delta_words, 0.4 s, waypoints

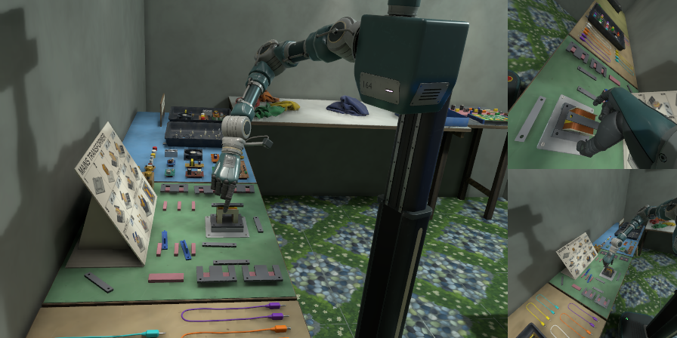R -39 554 1183, -8 99 7, -9 7 -99, 54, tips 16 0 124, 15 95 125, 7 43 74, -10 40 66, -22 39 60. Base. Camera 644, 2 35 93, 100 -7 0

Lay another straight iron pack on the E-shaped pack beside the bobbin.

R right 2 up 5 near 4 tipaway 7 cw 23 tipleft 9 open 18t499487500i501511499m500500500r500500500l500500500 B500500500
